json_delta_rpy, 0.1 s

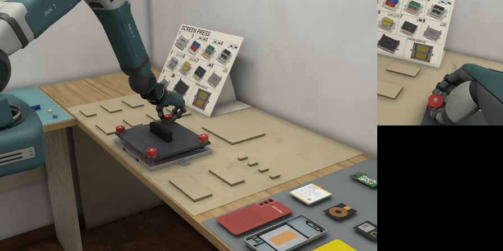R 628 316 54, 9 52 -85, 99 -15 1, 20, tips 10 30 123, 24 65 126, 7 65 125. Base. Camera -45 -924 568, 48 80 -36, 85 -53 -3

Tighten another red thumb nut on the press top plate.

{"arm": {"position": {"x": 0.4, "y": -0.1, "z": 0.0}, "rotation": {"roll": -1.0, "pitch": 0.0, "yaw": 0.9}, "grip": 0.27, "thumb": {"thumb_x": 0.0, "thumb_y": -2.7, "thumb_z": -0.1}, "index": {"index_x": 0.0, "index_y": 2.0, "index_z": 0.0}, "middle": {"middle_x": 0.0, "middle_y": 2.2, "middle_z": 0.5}}}
